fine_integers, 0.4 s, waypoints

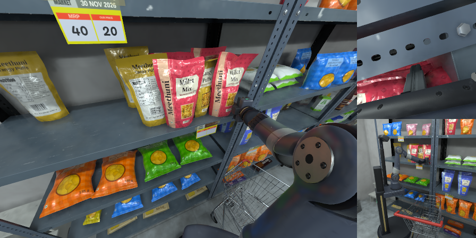R 640 21 1296, 94 32 -12, -11 -5 -99, 0. Base. Head 13 38. Camera 25 173 1613, 77 18 -61, 23 -97 0
64046,2149,129567,-14525,10279,-9208,0,0,0,0,2348,6566

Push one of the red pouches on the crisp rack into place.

64742,1480,129615,-14524,10273,-9207,442,-6,6,-1,2324,6570
